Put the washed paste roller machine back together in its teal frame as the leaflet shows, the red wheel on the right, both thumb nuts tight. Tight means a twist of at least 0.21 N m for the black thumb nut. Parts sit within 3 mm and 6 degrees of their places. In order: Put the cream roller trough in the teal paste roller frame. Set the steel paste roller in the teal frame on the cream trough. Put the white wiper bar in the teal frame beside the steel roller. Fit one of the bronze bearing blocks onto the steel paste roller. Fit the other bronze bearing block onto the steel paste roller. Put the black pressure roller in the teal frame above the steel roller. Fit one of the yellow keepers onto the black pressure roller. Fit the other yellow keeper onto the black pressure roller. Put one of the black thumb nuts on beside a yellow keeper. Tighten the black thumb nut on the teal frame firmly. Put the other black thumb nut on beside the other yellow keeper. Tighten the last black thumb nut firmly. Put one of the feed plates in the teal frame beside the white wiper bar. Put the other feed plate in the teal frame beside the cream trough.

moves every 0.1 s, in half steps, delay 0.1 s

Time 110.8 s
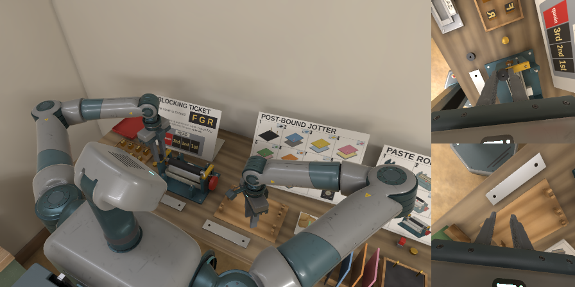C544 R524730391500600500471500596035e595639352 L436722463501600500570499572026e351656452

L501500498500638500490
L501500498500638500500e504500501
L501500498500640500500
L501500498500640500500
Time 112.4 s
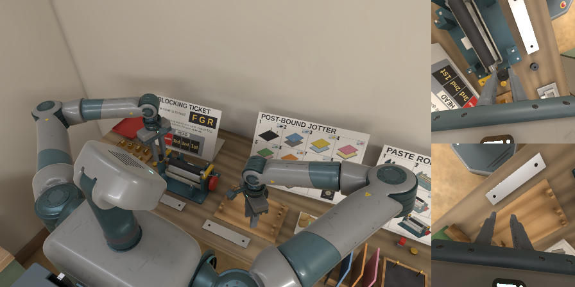C544 R524730391500600500471500596035e595639352 L436722464500600500422500437026e352656453

L501498496500640500500e503500503
L501498496500640500500
L501498496500638500500
L501498496500638500500
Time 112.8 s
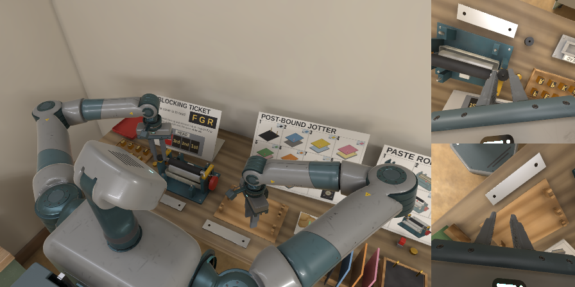C544 R524730391500600500471500596035e595639352 L436722464500600500401500514026e352657453

L501498496500638500500e503500503
L501498496500640500500
L501498496500632500500
L501498496500594500500
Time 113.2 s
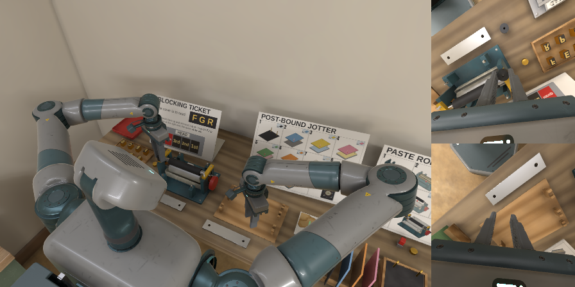C544 R524730391500600500471500596035e595639352 L436722464500600500443500582026e352657453

L501498496500550500500
hold
hold
hold
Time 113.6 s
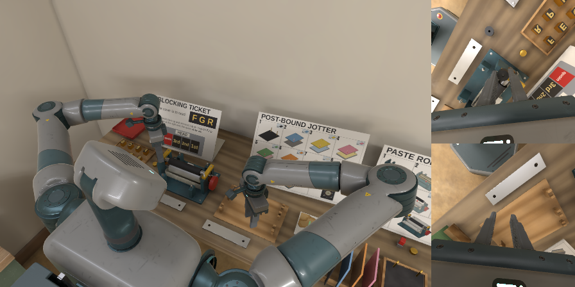C544 R524730391500600500471500596035e595639352 L436722464500600500471500596026e352657453

hold
L501498496501452498510
L501498496501406498509e501498503
L501498496500370500500
L499498497500360500500
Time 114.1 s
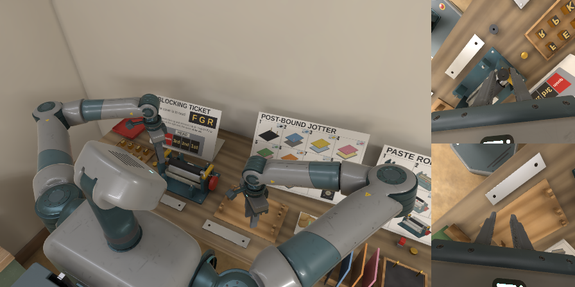C544 R524730391500600500471500596035e595639352 L436722463501600500451500587035e352657453

L500498500500358500500e503498503
L498498499500358500500
L501498498500358500500
L499498496500358500500e503500503
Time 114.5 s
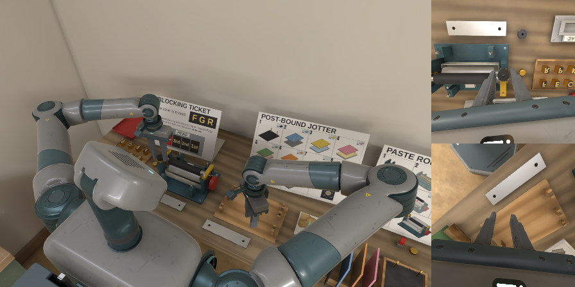C544 R524730391500600500471500596035e595639352 L436722464500600500403500523035e352657453

L501498498500358500500
L501498498501358498500
L501498498501358498500e501498503
L499498497500358500500
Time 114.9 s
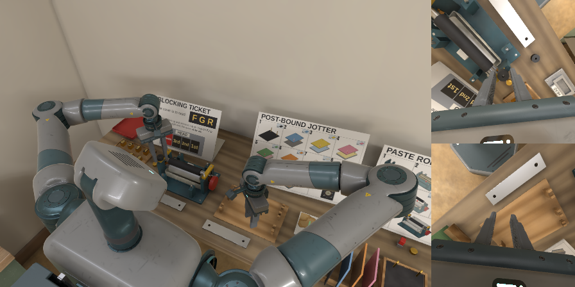C544 R524730391500600500471500596035e595639352 L436722463500600500418500443035e352657453

L499498497500358500500
L501498498500356500500
Re501502498 L501498498500356500500e502498501
L501498498500358500500
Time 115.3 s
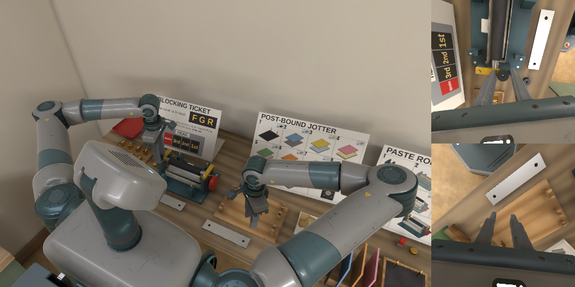C544 R524730391500600500471500596035e595639352 L436722463500600500488500401035e352657453

L501498498500358500500
L501498498500358500500
L501498498500358500500e504496501
L499498497500358500500
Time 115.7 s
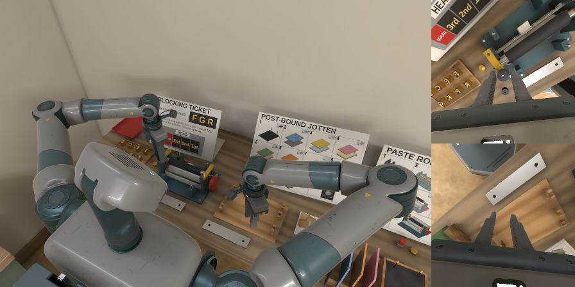C544 R524730391500600500471500596035e595639352 L436722464500600500566500425035e352657453

L499498497500358500500
L501498496502358501500
L501498496502358501500
L501498496500358500500e502498501
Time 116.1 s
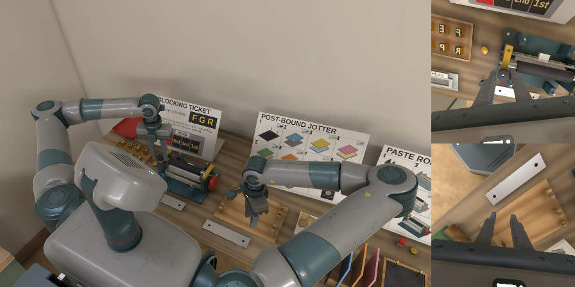C544 R524730391500600500471500596035e595639352 L436722464500600500600500498035e352656452

L501498498500356500500
L499498497500356500500
L501498498500358500500
L501498498500392500500e502498501
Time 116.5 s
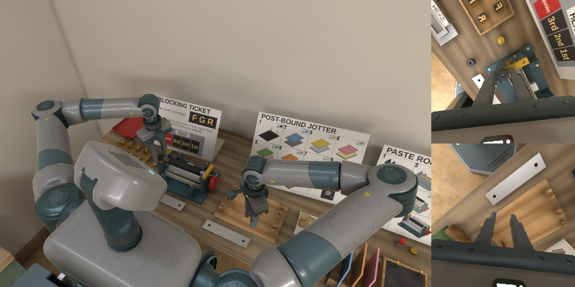C544 R524730391500600500471500596035e595639352 L436722463500600500575500566035e352656452

L501498498500436500500
hold
hold
hold
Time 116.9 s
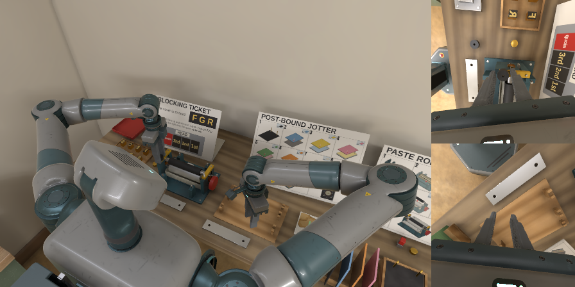C544 R524730391500600500471500596035e595639352 L436722463500600500526500597035e352656453

hold
L499498497500544500480
L499498497500588500500
L499498497500622500500
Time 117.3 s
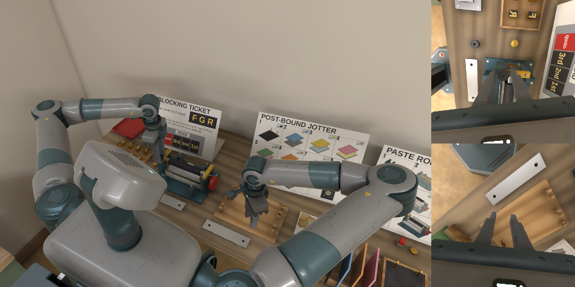C544 R524730391500600500471500596035e595639352 L436722463500600500530500595026e352656453

Re500504500 L501498498500632500500e504500501
L501498498500634500500
L501498498500634500500
L501498498500634500500
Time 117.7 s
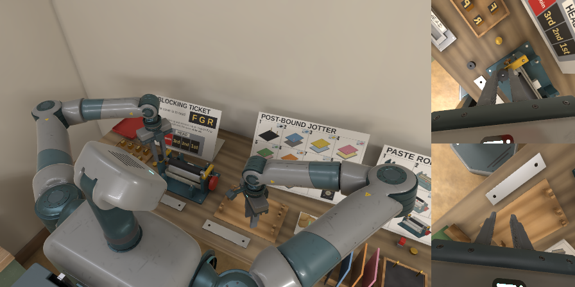C544 R524730391500600500471500596035e595639352 L436722463500600500586500550025e352656452

L501498498500632500500e504500499
L501498498500632500500
L501498498500634500500
L501498498500634500500
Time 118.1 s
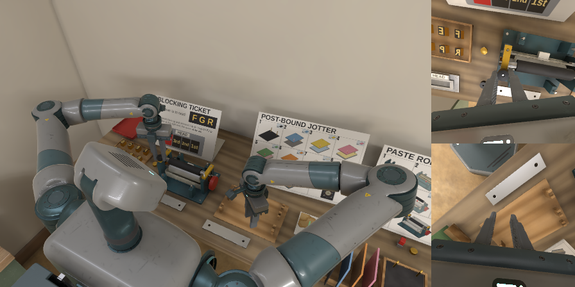C544 R524730391500600500471500596035e595639352 L436722463500600500597500475025e352656452

L501498498500634500500e504498501
L501498498500634500500
L501498498500634500500
L501498498500634500500
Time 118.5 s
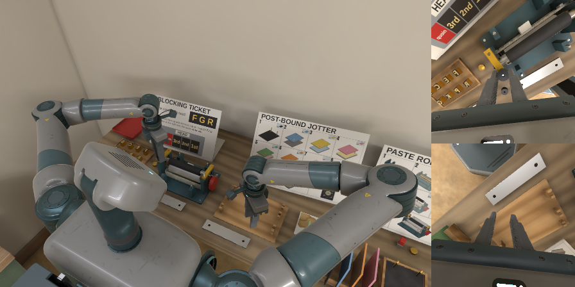C544 R524730391500600500471500596035e595639352 L436722463500600500550500414025e352656453

L503498497501634498500e504502501
L503498497501634498500
L501498496500634500500
L501498496500634500500
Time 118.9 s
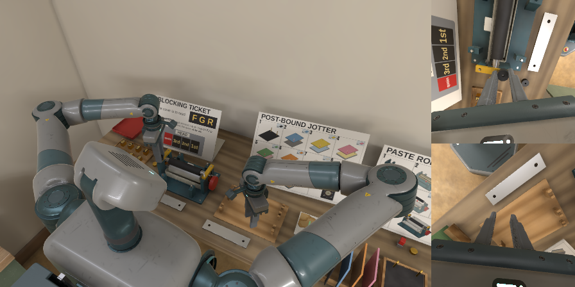C544 R524730391500600500471500596035e595639352 L436722464500600500474500403025e352657453

L501498496500630500500e503500503
L501498496500612500500
L501498496500590500500
L501498496500576500500
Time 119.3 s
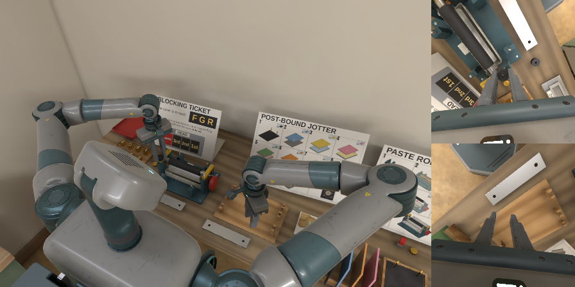C544 R524730391500600500471500596035e595639352 L436722464500600500415500447025e352657453

L501498496500570500500
L501498496500568500500
L501498496500568500500e503498503
L501498496500568500500
